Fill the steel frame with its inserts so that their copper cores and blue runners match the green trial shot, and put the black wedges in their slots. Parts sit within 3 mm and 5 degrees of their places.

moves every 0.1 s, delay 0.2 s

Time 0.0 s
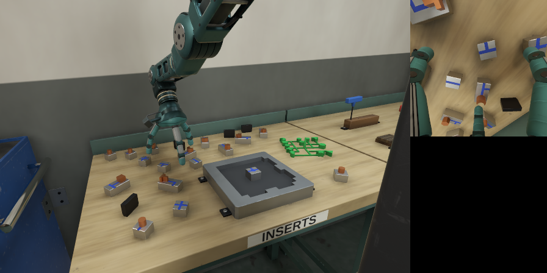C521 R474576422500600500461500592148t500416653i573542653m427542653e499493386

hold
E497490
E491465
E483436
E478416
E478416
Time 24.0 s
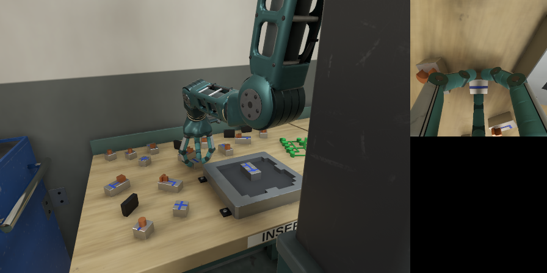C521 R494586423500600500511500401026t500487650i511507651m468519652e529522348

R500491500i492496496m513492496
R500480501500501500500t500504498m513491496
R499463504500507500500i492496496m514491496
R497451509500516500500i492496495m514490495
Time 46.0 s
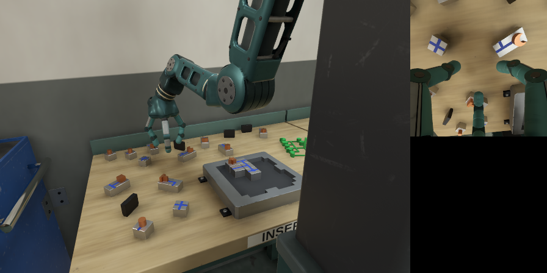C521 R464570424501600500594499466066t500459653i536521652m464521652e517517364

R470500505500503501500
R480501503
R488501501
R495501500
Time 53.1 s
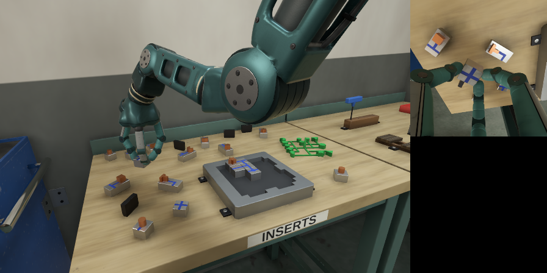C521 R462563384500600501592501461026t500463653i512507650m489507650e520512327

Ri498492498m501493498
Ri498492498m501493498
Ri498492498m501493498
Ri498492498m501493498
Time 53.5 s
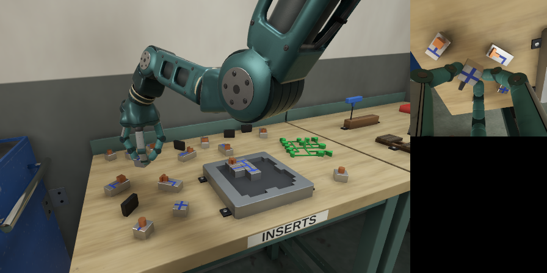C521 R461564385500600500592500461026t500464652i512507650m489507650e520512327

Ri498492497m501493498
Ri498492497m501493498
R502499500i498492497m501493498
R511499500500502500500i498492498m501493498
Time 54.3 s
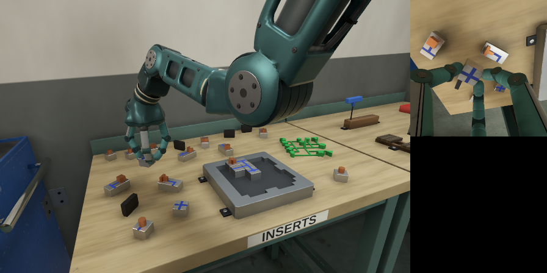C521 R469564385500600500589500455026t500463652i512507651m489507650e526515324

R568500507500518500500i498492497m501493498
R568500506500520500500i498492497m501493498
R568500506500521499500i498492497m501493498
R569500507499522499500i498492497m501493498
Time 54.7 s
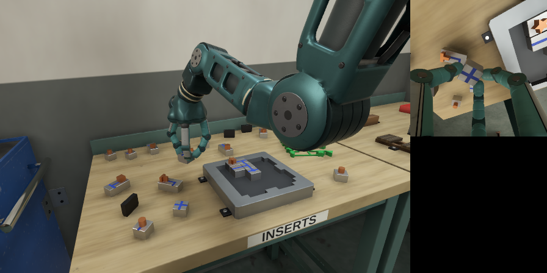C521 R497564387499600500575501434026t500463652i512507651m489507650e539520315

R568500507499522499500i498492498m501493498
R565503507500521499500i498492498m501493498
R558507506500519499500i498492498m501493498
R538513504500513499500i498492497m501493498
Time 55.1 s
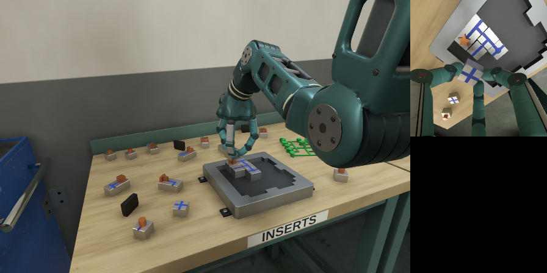C521 R527564389499600500550500413026t500464652i512507651m489507650e546522310

R517516502500506499500i498492497m501493498
R504511501i498492497m501493498
R500503500i498492497m501493498
Ri498492497m501493498
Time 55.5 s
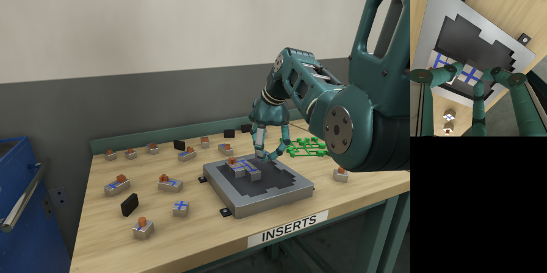C521 R541570390499600499535500407026t500464652i512507651m489507650e547522308

R500499500i498492497m501493498
R501500500501500500500i498492498m501493498
R502503500501501502500i498492498m501493498
R503506499502501503500i498492498m501493498
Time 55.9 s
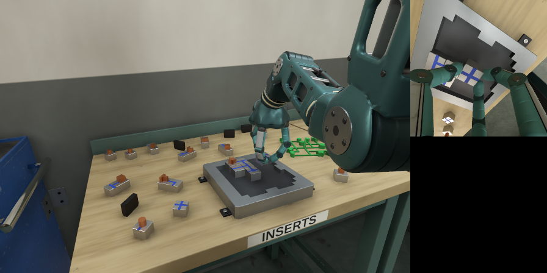C521 R541570390500600500536500407026t500464652i512507650m489507650e547522308

R502507499i498492497m501493498
R501507500i498492497m501493498
R500507500i498492497m501493498
R500506500i498492497m501493498
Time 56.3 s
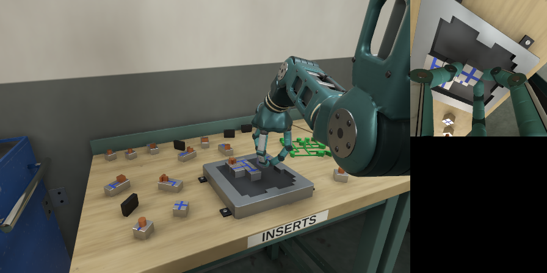C521 R542573390497600502535503406026t500464652i512507651m489507650e548522306

R499505500i498492497m501493498
R498505500i498492497m501493498
R498508501i498492497m501493498
R499511500i498492498m501493498
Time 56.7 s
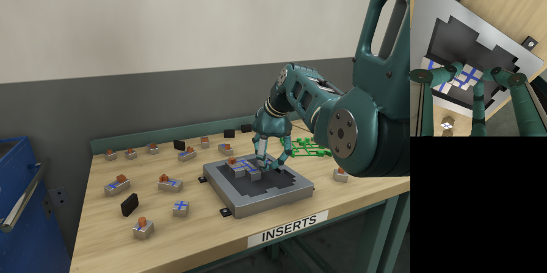C521 R542576390497600502535502406026t500464652i512507650m489507650e547522306

R499509500i498492498m501493498
R499505500i498492498m501493498
R500502500i498492497m501493498
Ri498492497m501493498
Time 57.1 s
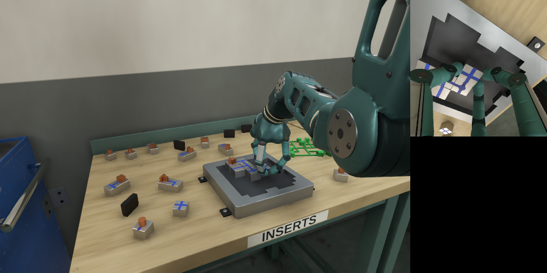C521 R541580390497600501535502406026t500464652i512507651m489507650e547522306

Ri498492497m501493498
Ri498492497m501493498
R500500500t500510497i498495498m501496498
Rt500503500i500498500m500499500
Rt500499500i501500500m499500500
Rt500499500i501501500m499501500
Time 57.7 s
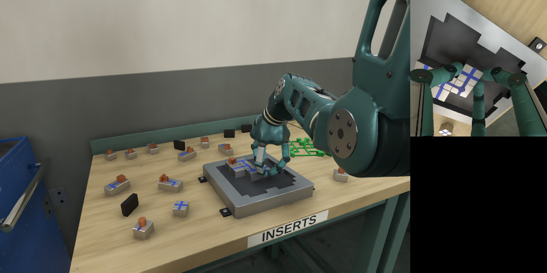C521 R541580390497600502535503406026t500463652i512507651m488507650e547522306

Rt500499499i502501500m498501500
Rt500499499i502501500m498501500
Ri502501500m498501500
hold
R500496500
R500481500
R501469500
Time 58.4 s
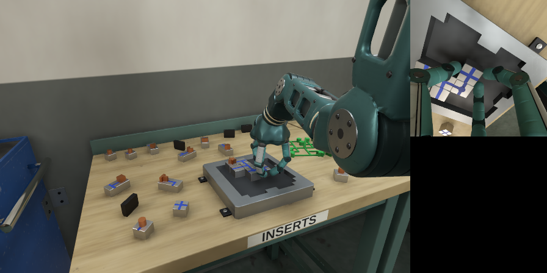C521 R541580390497600502535502406032t500460652i515508651m486508650e547522306

R504476500500498500500t500501501i504502501m496502501
R509488501499495500500t500502501i510506502m490506502
R520496502499491499500t500503501i511506502m489506502
R531499504500487499500i498499501m501499501
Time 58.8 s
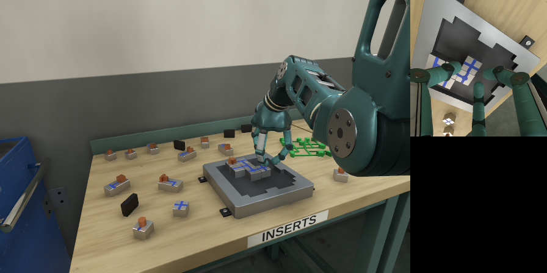C521 R542571390497600502537503407035t500460652i516509651m484509651e548522307

R542500504500483500500t500507500i496498500m503498501
R548500505500480499500t500512500m504498500
R551500505500478499500t500513500i496498500m504498500
R551500505500477499500t500513500m504498500
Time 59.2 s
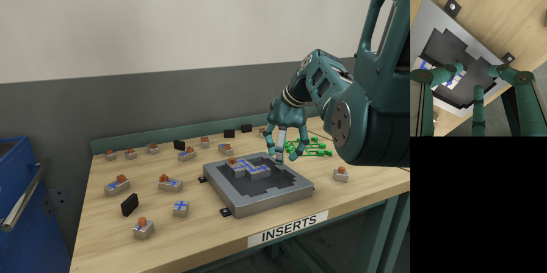C521 R557570391498600501556502417036t500466653i519511653m481511653e553521313

R551500505500476499500t500502499i497498499m504498499
R549500505500476499500t500504498i491495497m509495497
R544500505500478499500t500502500i499500500m501500500
R538500504500482498500t500506499i496498498m504498498
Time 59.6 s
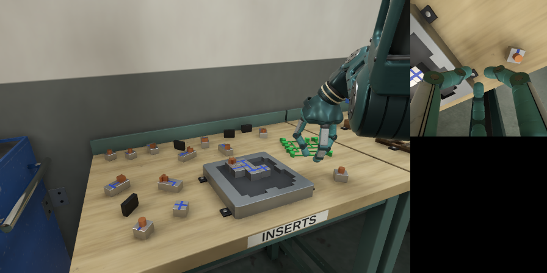C521 R580570392499600501581502442023t500478652i516509652m484509652e565516325

R526500503500487499500t500508497i494496496m506496496
R515501502500492499500t500502500i503501501m497501501
R506501500t500501500i499500500m501500500
Rt500497502i506503503m494503503
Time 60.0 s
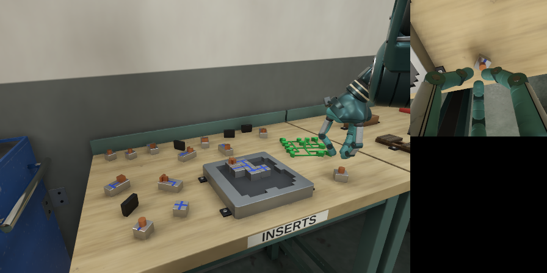C521 R594570393499600501593501463008t500485650i510505649m491505649e573510332

hold
hold
R500508500m498501501
R500515499
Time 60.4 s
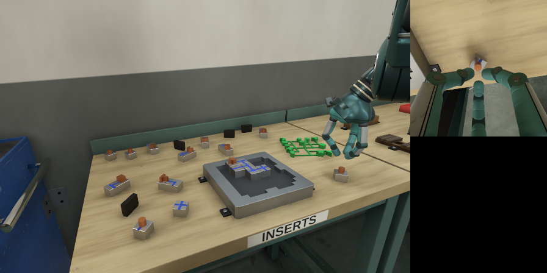C521 R595570393500600501593500464017t500482652i514508652m486508652e573510332

R499518498499500500500
R499517497
R499514498
R500511499
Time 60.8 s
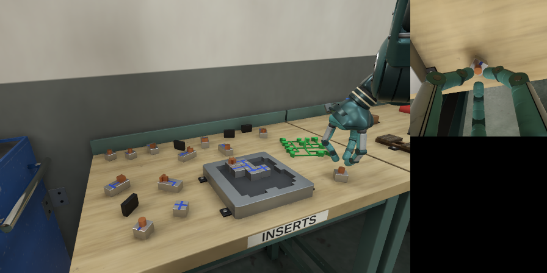C521 R595577392500600500593500464019t500482652i515509652m485509652e574510332

R500508500
R500505500
hold
hold
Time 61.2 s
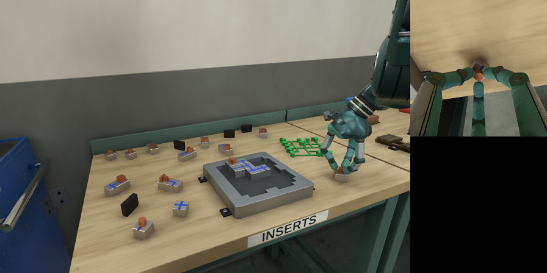C521 R595581392500600500593500464019t500482652i515509652m485509652e574509333

R500500500t500502500i498499500m502499500
Rt500504500i496498500m504498500
hold
Rt500504500i501500500m504498500
Rt500501500i498499499m501499499
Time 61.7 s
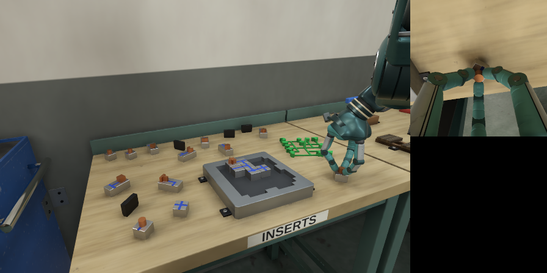C521 R595581392500600500593500464014t500485652i513508653m487507653e574509333

Rt500508496i488493494m511494494
Rt500514492i480489488m518490488
Rm518489488
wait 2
R500491500
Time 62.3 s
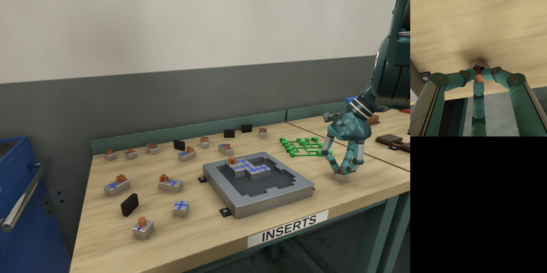C521 R595581392500600500593500464010t500487652i512507652m489506652e574509333

R499479500
R494463498500503500500
R485453495500507500500t500514492i481489487m518490488
R467458489500516500500t500516491i478487485m521488486
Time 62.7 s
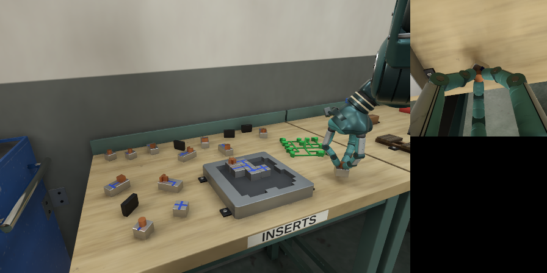C521 R594573392500600500593500463010t500487652i512507652m489506652e572511331

R450472484500524500500t500518490i476486483m523487484
R440486481500528500500t500519489i475485482m524486483
R438495480500529500500
R437499479500528501500
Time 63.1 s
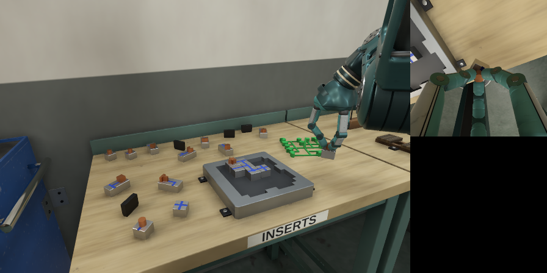C521 R574560386501600500577499436010t500487651i512507652m489506651e559519318

R438500479500527501500
R442502481500524501500
R448505483501521501500
R465511489501514501500
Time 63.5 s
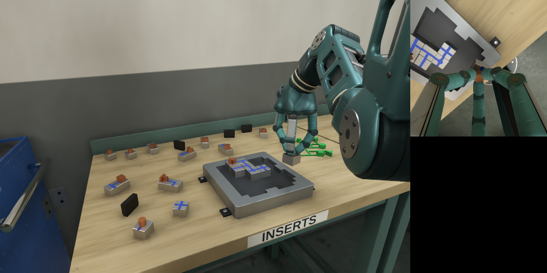C521 R547560378501600500546499411010t500487651i512507652m489506651e548523301

R483515494500506501500
R495510498
hold
R501500500500500500500
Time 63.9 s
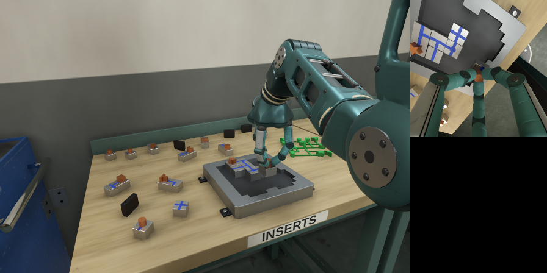C521 R537565376500600500534500406010t500487651i512507652m489506651e547523295

hold
hold
R500503500500501500500
R500508500500502499500
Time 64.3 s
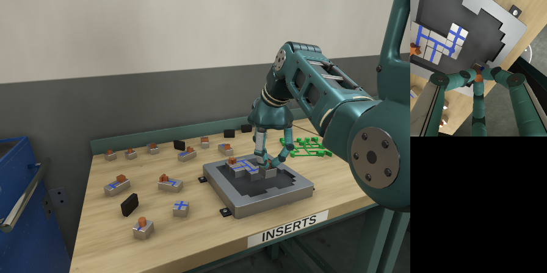C521 R538565375500600500534500406010t500487651i512507652m489506651e547523295

R500509500
R500508499
R500506500
R500506500
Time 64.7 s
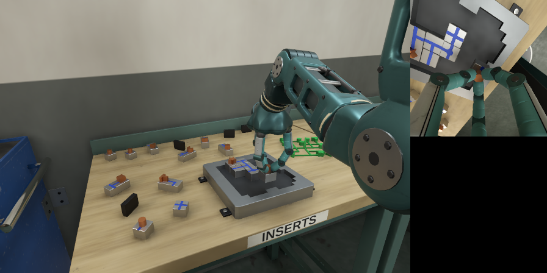C521 R538569376501600500532500405010t500487651i512507652m489506651e547523294

R500504500
R500504500
R500503500
R500502500
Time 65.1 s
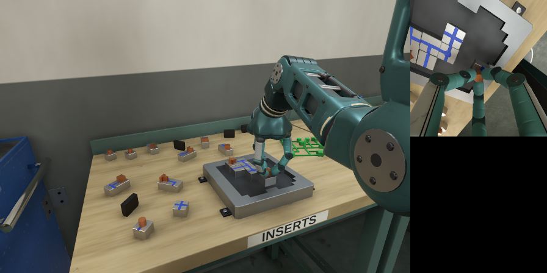C521 R538572375501600500532500405010t500487651i512507652m489506651e547523294

R500503500
R500504500
R500504500
R500505499
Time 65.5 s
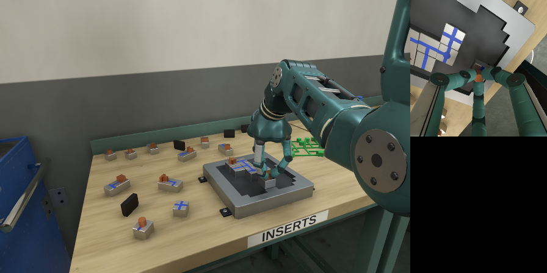C521 R538573376501600500532500405010t500487651i512507652m489506651e547523293

R500506500
R500505500
hold
hold
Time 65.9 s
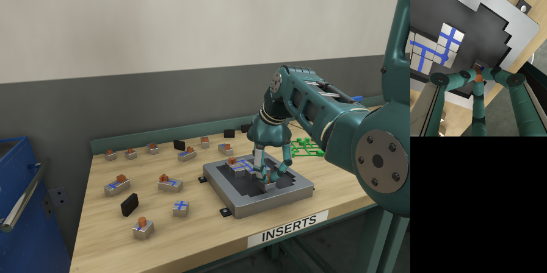C521 R538576376501600500532500405010t500487651i512507652m489506651e547523293

Ri475485482m524488484
hold
R500500500t500515492i481488488m518490489
Rt500505498i493496497m507497497
Rt500499500i501500500m499500500
Rt500499500
Rt500498499i501501499m499501499
Ri501501499m499501499
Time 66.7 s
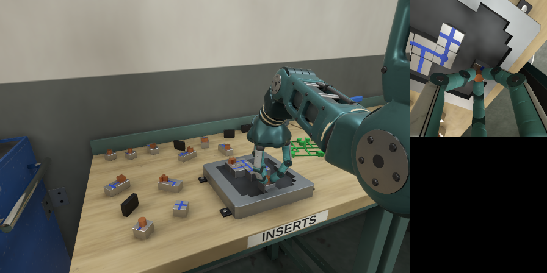C521 R537576376501600500532500405013t500485652i513508652m488507652e547523293

hold
hold
R500498500
R500488500
R500479500
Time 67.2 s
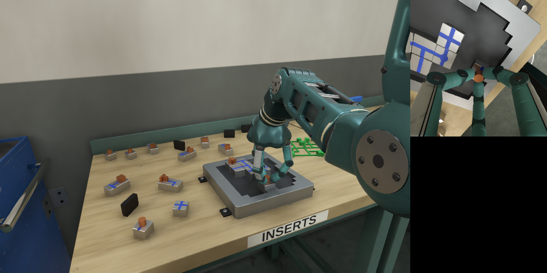C521 R538576375501600500532500405016t500483651i515508651m487508651e547523293

R500484500t500500501i501500501m499501501
Rt500499501m498501501
Rt500498501
Ri501500500
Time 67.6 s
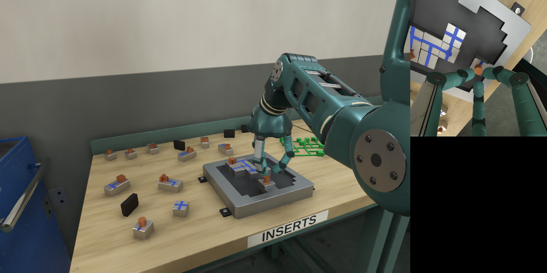C521 R538570375501600500532500405018t500483652i516509652m485509652e547523294

R500500500m499501500
B506500500
B516500500
B527500500
B536500500
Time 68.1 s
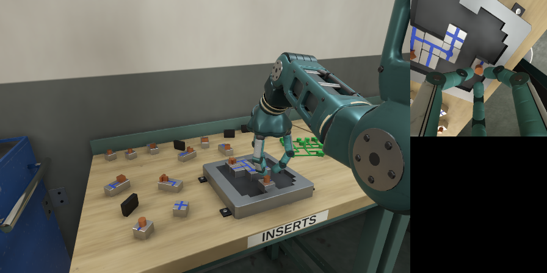C521 R537569377501600501532500405020t500482652i516509652m484509652e546523297

B546500500
B554500500
B560500500
B563500500
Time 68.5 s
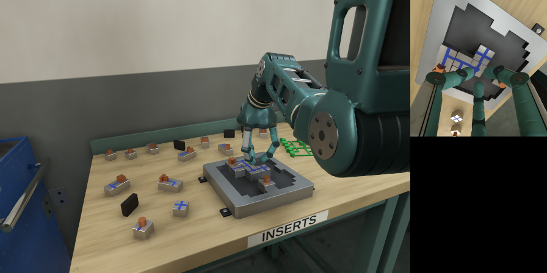C521 R532570397501600500532500405020t500482652i516509652m484509652e541523315

B565500500
B566500500
B564500500
B561500500
